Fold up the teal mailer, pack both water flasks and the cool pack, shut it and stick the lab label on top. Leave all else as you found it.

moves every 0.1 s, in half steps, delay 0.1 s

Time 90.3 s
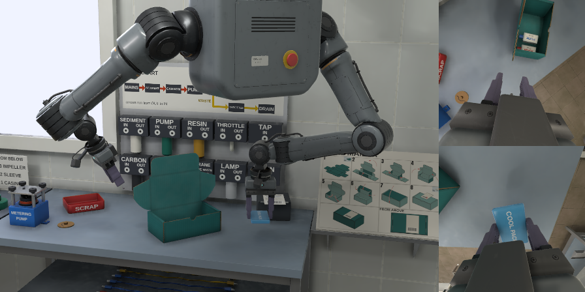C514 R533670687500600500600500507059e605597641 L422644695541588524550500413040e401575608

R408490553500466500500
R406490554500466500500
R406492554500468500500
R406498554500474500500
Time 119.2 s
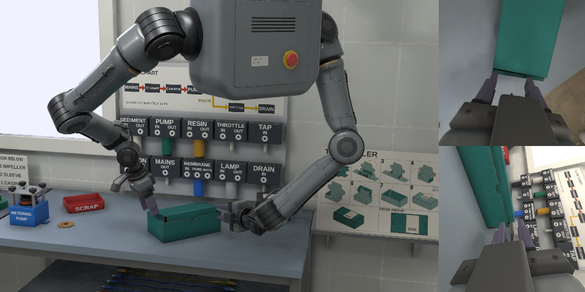C514 R500668690443516581491401514027e591600637 L449672697530594517550500413060e405574622

R399504465493484500500 L500520500
R404506484493486500500 L500514500
R415508503496488500500 L500514500
R450504508498492499500
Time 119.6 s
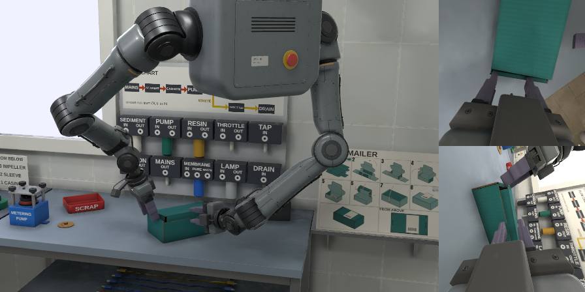C514 R479669686435520573490402517027e579603639 L449674697530594517550500413060e406575622

R485502502
hold
hold
hold
hold
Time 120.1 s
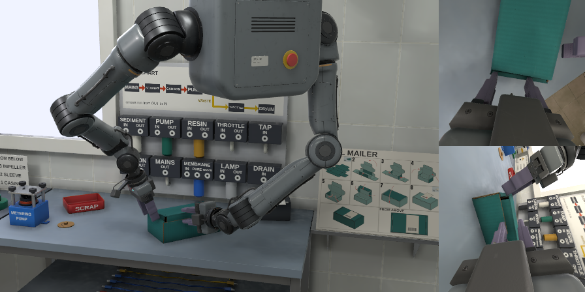C514 R477669686434520572489402518027e578603640 L449674697531594517550500413060e406576622

hold
R503500502
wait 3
R503498499500500500473
hold
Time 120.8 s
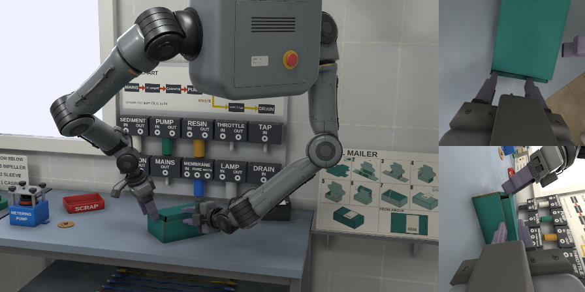C514 R477669687434520572489402518027e579603640 L449674697531594518550500413060e406576622

R500500500
hold
hold
hold
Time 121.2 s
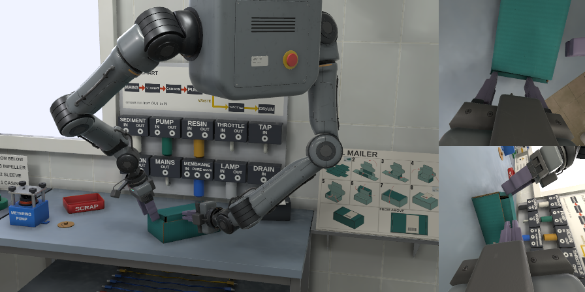C514 R477669687434520572489402518000e579603640 L449674697531594517550500413060e406576622

R501502503
R496502510
R493502515
R491502514
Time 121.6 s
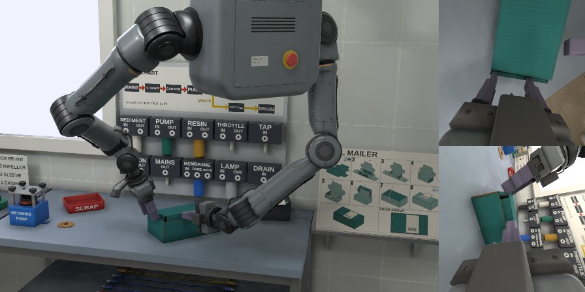C514 R477670688434520572489402518000e578604641 L449674697531594517550500413060e406576622

R491504514
R491504514
R494498513497502498500
R494486513490502494500
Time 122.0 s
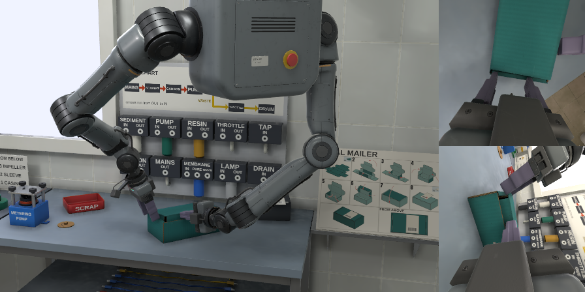C514 R475670691435521573489402518000e577604642 L449674697530594518550500413060e406575622

R494476513484500492500
R495472508480500490500
R495472508480500490500
R494472510480500490500
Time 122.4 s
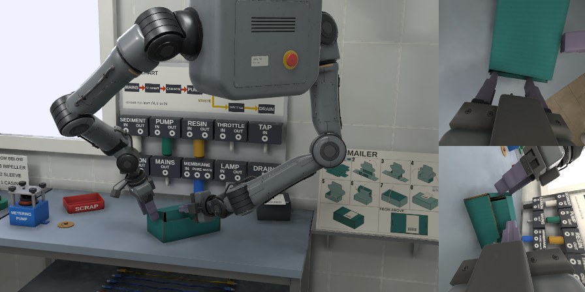C514 R474665693437535569482407531000e583604643 L449674697530594518550501413060e406576622

R495474511481500488500
R495474511481500488500
R494476513480500490500e506502513
R493476515480500490500
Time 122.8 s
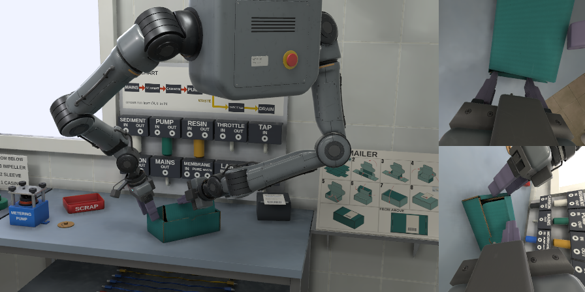C514 R473659695441550563474414545000e586603644 L449674697530594518550501413060e406576622

R491476514481498488500
R490478515480500490500
R491480518480500490500
R490480520480500490500
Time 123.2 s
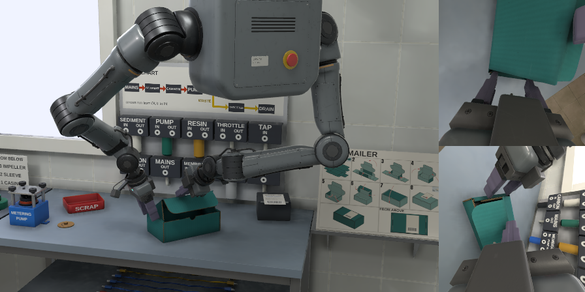C514 R471654698445564554468424556000e584604646 L449674697530594518550501413060e406575622

R492486516486500491500
R495494508
R498500503498500499500
hold
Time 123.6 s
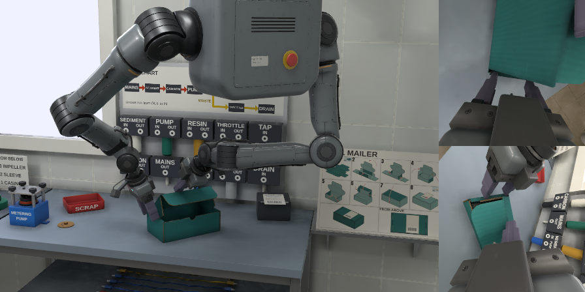C514 R470652699448569550464429561000e581605647 L449674697530594518550501413060e406576622

hold
R496498510
R492492516498500499500
R490490520
R492490516
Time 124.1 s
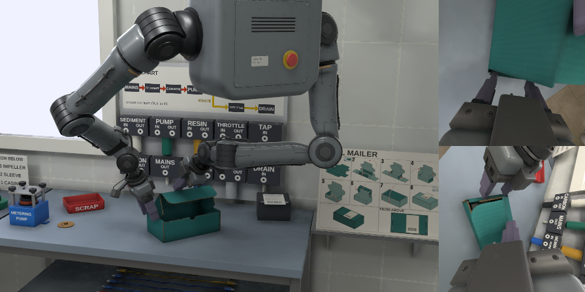C514 R469650701448570549464430562000e580605648 L449674697530594518550501413060e406576622

R502482497502500501500
R513476475505500503500
R531488444512500507500
R542506422519500512500
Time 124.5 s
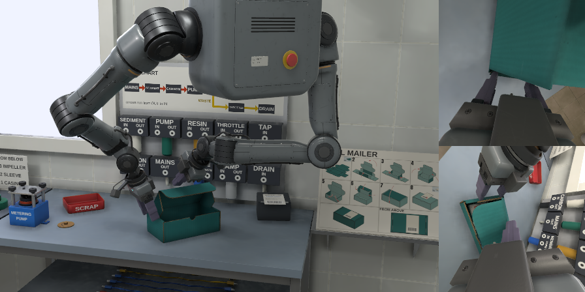C514 R470646699447568551465428560000e584604645 L449674697530594518550500413060e406576622

R542524418526500514500
R533538429532500518500
R515562453535500520500
R498582480537500521500
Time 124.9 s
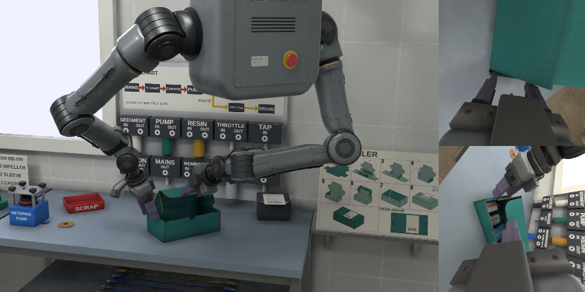C514 R478653682440549563475414544000e592601639 L449674697530594518550501413060e406575622

R475578513537500521500
R464564534532500518500
R475536529517500511500
R495514508
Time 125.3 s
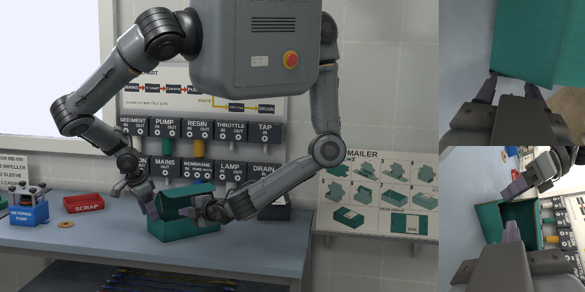C514 R472668686435523572488403521000e575604641 L449674697530594518550501413060e406576622

hold
hold
hold
hold
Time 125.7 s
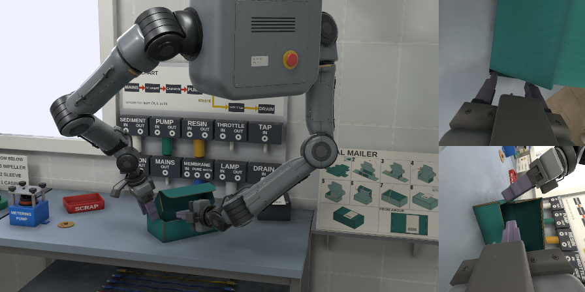C514 R473669686435523572488403521000e575604641 L449674697530594518550501413060e406576622

hold
R501500498
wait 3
R488506519502498497500
R477510537503498495500
R470512547503498495500
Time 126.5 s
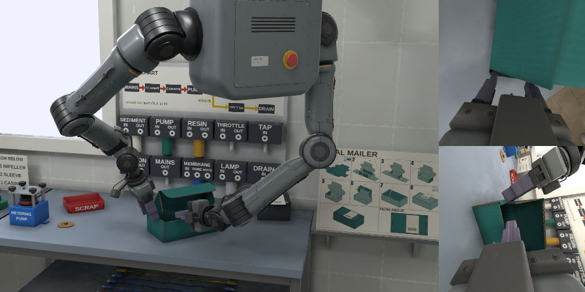C514 R470670690435523572486403519000e573604643 L449674697530594518550501413060e406576622

R473514542502498494500
R474514541499498494500
R473516535495498492500
R475522532490500489500
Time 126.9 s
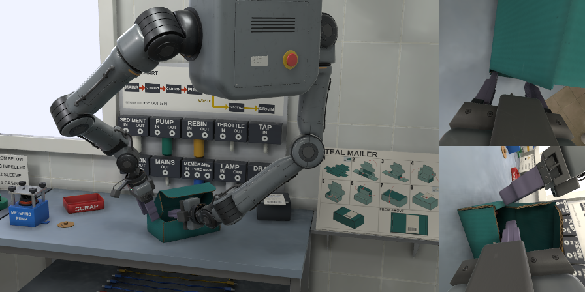C514 R463673699435527571482404519000e566605649 L449674697530594518550501413060e406576622

R480526528482502484500
R488530519471506475500
R497536505462508467500
R502540494457508463500
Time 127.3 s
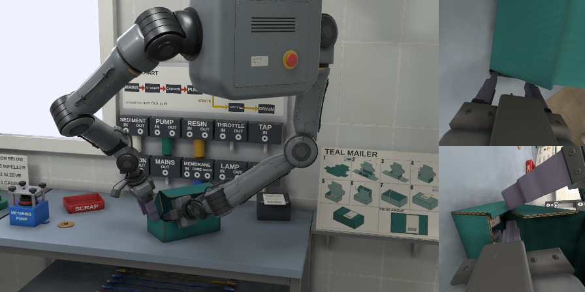C514 R460680703445551565466414539000e563605651 L449674697530594518550501413060e406576622

R506538490458506466500
R505522492473504478500
hold
R504502498
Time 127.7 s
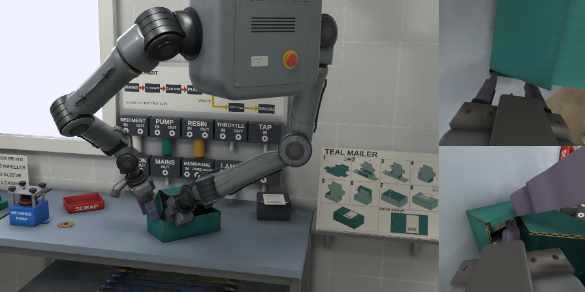C514 R461684701457572555455430556000e560605651 L449674697530594518550501413060e406576622

hold
hold
hold
R501506498498500499500
R501512498
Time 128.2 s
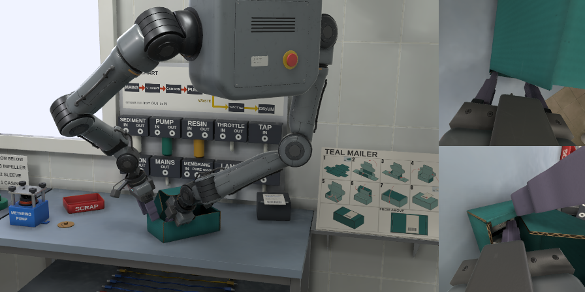C514 R461685701457572554455431556000e560605651 L449674697530594518550501413060e406576622

R501512498497500498500
R501512498
R507512500
R511512502
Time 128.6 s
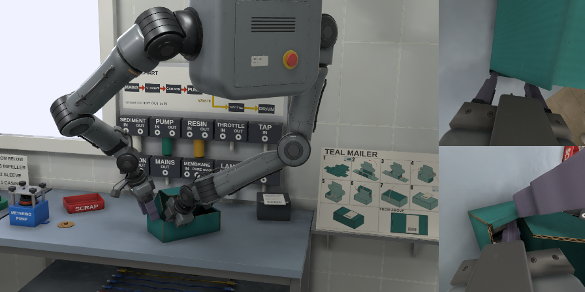C514 R461686701457573554455431557000e560605651 L449674697530594518550501413060e406575622

R516512505
R519510507
R517500506501500498500
R510492504503500499500
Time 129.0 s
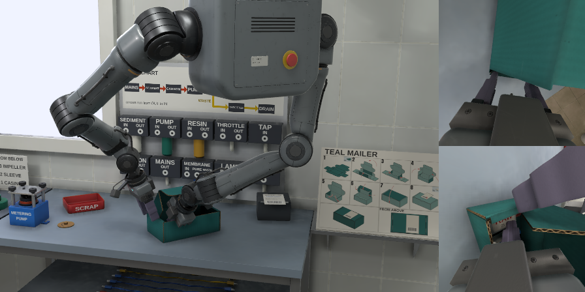C514 R463686703457572554455431556000e562605652 L449674697530594518550501413060e406576622

R502490501
R500494500
hold
hold
R498484506522498518500
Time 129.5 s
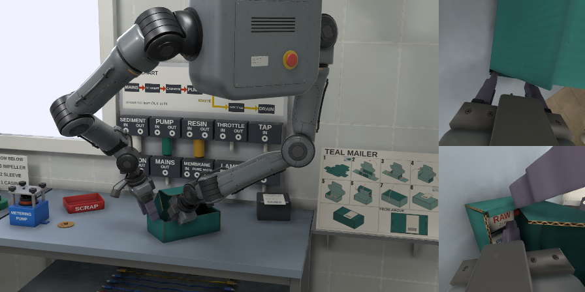C514 R463684703457572554455430556000e562605652 L449674697530594518550501413060e406576622

R498468511542494534500
R506462502548492540500
R510458495544490539500
R523464482532492527500
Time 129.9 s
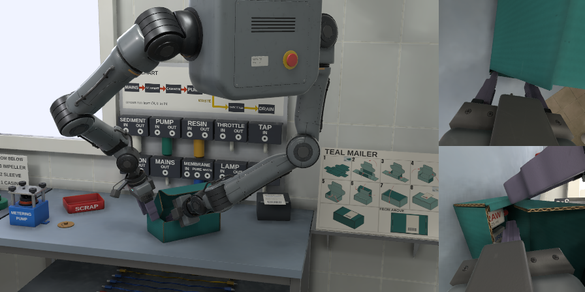C514 R463677704440542568473409531000e567606652 L448674697530594518550501413060e406576622

R538472470520498517500
R550474454509502508500
R563472445502506501500
R569470439495508497500
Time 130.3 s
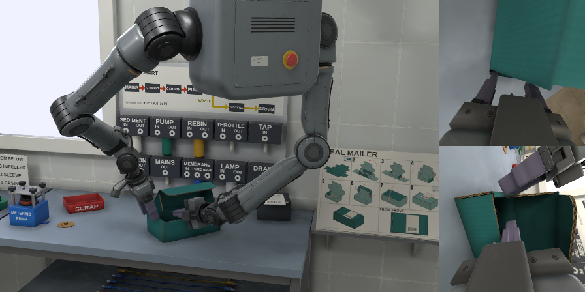C514 R472671696435526572482403519000e578605646 L448674697530594518550501413060e406576622

R568466441491510492500
R561448460479514484500
R546430479469518478500
R531420500464520475500
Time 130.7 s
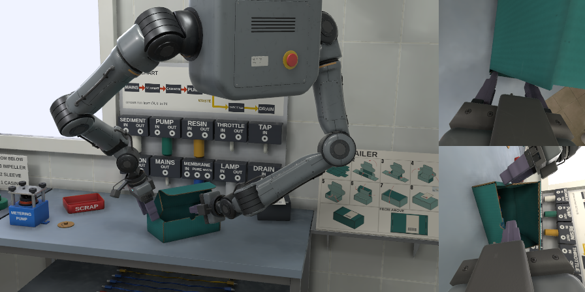C514 R486661686445540573476408532000e592600637 L449674697530594518550501413060e406575622

R517422518464518475500
R494436546468510480500
R476454568473504483500
R466464580476502485500
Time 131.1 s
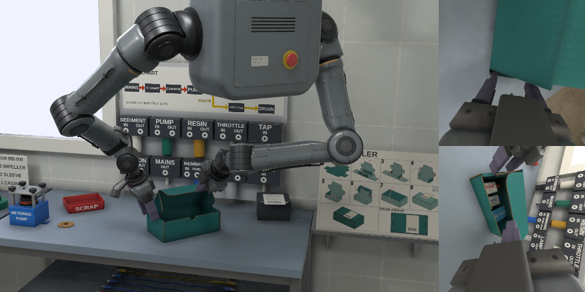C514 R488645692461566564466425557000e585601633 L449674697530594518550501413060e406576622

R466470576480502487500
R478482545488500493500
R494494513
hold
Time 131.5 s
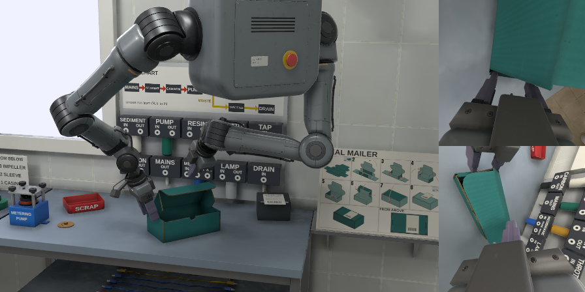C514 R482640705467576556461435565000e572603637 L448674697530594518550501413060e406576622

hold
R502510497500500500540 L491494499497498501480
R504518493500500500540 L480478509497496501500
R504518493500500500540 L468476544
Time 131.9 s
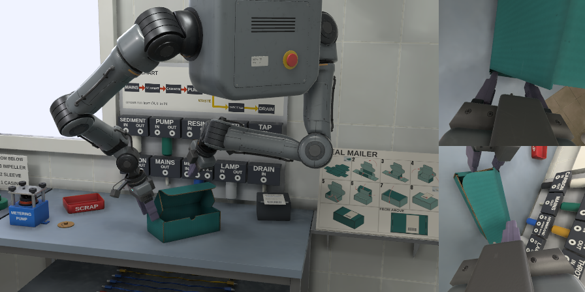C514 R482642704467576556461435565000e573603637 L447673697530594517551500414060e405574622

R503516495500500500540 L461490577
R504510498500500500530 L462498594
R501504498 L471502591
L511510576501500503500
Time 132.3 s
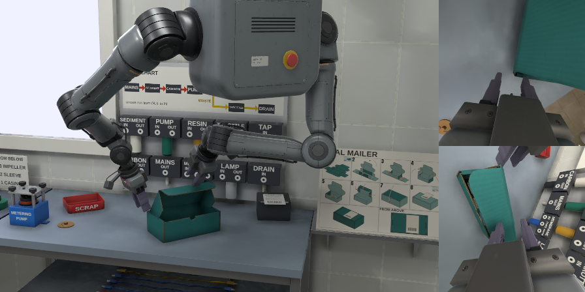C514 R483644703467576556461435565046e575603637 L439671714530594517551499414040e412572639

L553520562500500504500
L577528554
L582526550498498503500
L579524543
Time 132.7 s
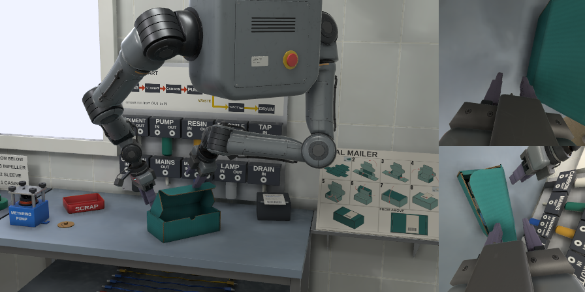C514 R483644703467576556461435565046e575603637 L451676727528594517551500414040e428573653

R500502500 L574522533500500504500
R500514500 L551516506
R501526498 L527510484
R500534496502500501500 L506506483
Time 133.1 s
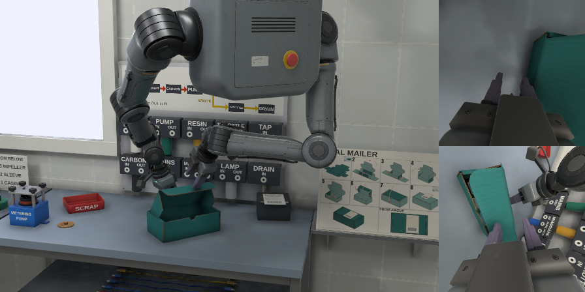C514 R483646704467576556461435565046e575603637 L465679732526595516551500414040e437575657

R502536497503500502500 L503502492
R502536501503500502500 L504500498
R497536505503500502500
R493534512
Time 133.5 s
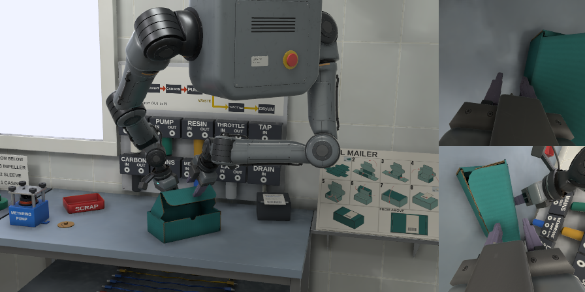C514 R483654703466575557462434564046e578603638 L465680730526595516551500414040e436575656

R492530516
R494530513
R497532505
R500534500
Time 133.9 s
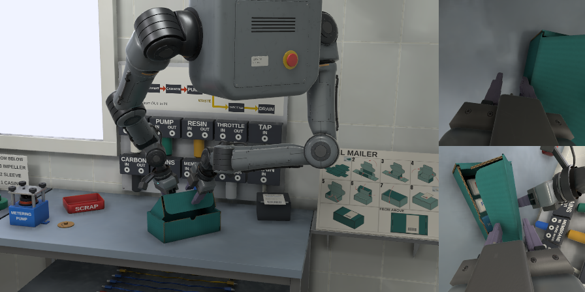C514 R482661705466574557462433564046e577604640 L465680730526595516551500414039e436575656

R502534497502500501500
R506536494
R506534494
R503522499
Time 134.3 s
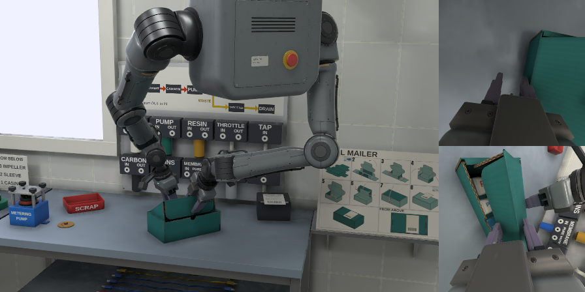C514 R483668704466574558462433563047e578604641 L465680730526595516551500414039e436575656

hold
R499502502
hold
R501500498
R509490486
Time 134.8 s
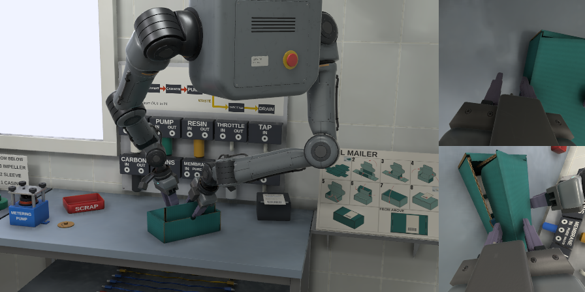C514 R483670704466574558462433563047e578604641 L465680730526595516551500414040e436575656

R522478473499500502500
R547476485496498510500
R569478510493496519500 L500494500
R582480531488496526500 L502458501499500502500e465484495
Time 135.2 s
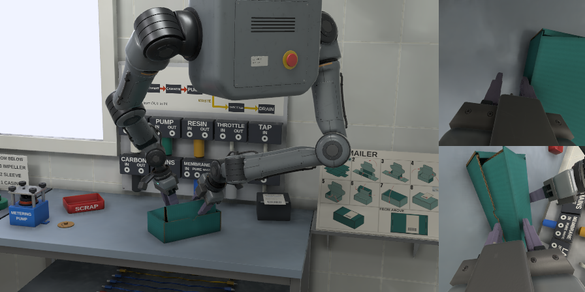C514 R492665702460573555466432565046e592601639 L465679730526595516551500414040e436575656

R584480539488494530500 L504422493497500505500
R586482540491496530500 L514426459493500512500
R591486536495502523500 L536450424488500519500
R597490526508514514500 L545466406487500520500
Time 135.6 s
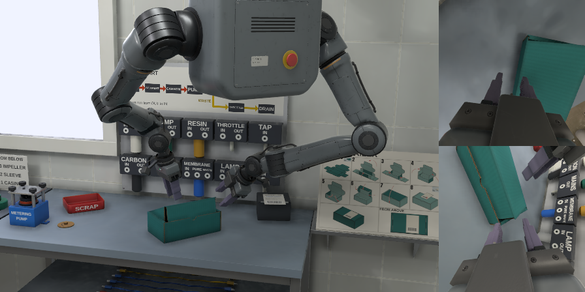C514 R512661710445567550479431569046e618591647 L469665721518598511551501414040e425573651

R602494522521528508500 L541472412487500520500
R599498513532540499500 L527502434489500514500
R597502507540548490500 L518536464492500509500
R594502498543550485500 L507548481
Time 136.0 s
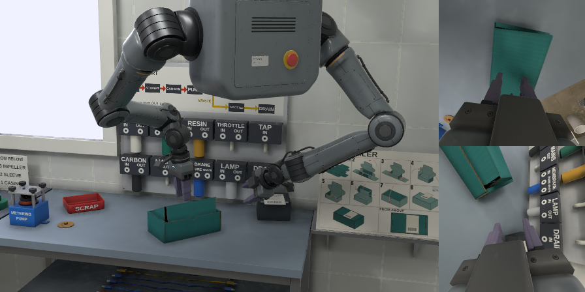C514 R533661713461553575496417556046e620586634 L476665708507600504551500414040e426576649

R595500496542552482500 L504546490
R594500493541552483500 L500542496499500502500
R586500491538548484500 L499536497
R550498492524530489500 L500520500
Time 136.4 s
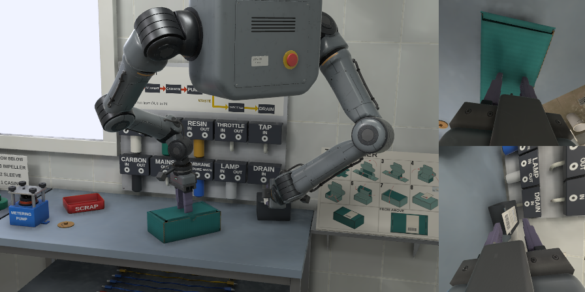C514 R554660712497529596502404529046e603589620 L476674706506600503551500414040e430578649

R515498495 L497502501
R503500499502504497500 L482472498e477484499
L459442498499500502500
L427442496497500505500
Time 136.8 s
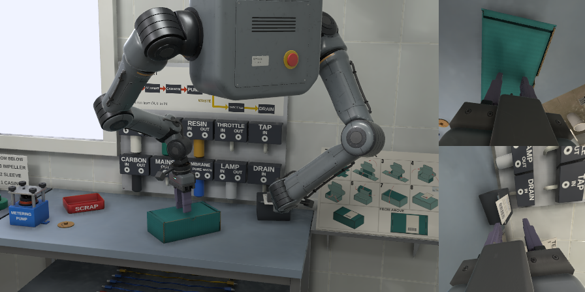C514 R555660712503525597500403525046e600590619 L472668706505600503551500414040e425575649

R500500500 L407460493497500505500
L398470493497500505500
L400474494496500507500e454466487
L438484497e471472498
